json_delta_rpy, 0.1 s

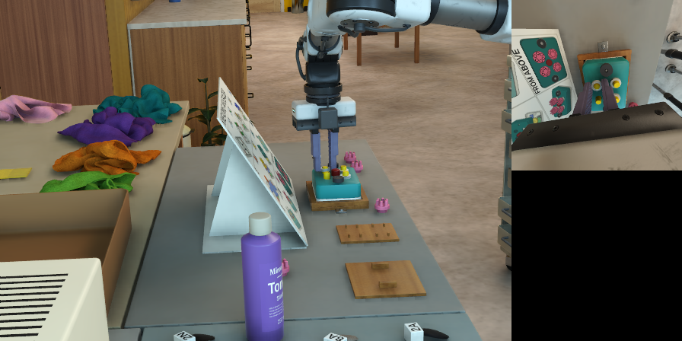R 535 -312 63, 0 0 -100, -99 10 0, 18. Base. Camera 1008 1079 497, -23 -93 -29, -97 25 -4

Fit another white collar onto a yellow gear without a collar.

{"arm": {"position": {"x": 0.1, "y": 0.1, "z": -1.5}, "grip": 0.11}}
